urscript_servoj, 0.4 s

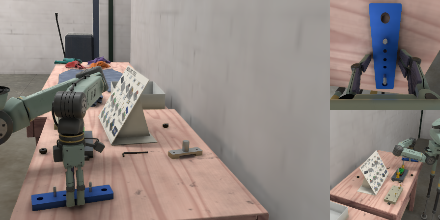R joints -10 105 76 137 -110 -89 65, 378 -276 22, 0 0 -100, -23 -97 0, 72. Torso joints 603. Base. Camera 48 -1152 497, 56 79 -25, 82 -57 4
servoj([-0.1803, 1.8264, 1.3183, 2.3828, -1.9265, -1.5527, 1.1424])
rq_move(101)
set_torso([0.603])
set_base([0.000, 0.000, 0.0000])

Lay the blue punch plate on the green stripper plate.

servoj([-0.1800, 1.8243, 1.3216, 2.3846, -1.9221, -1.5505, 1.1409])
rq_move(150)
set_base([0.000, 0.000, 0.0001])
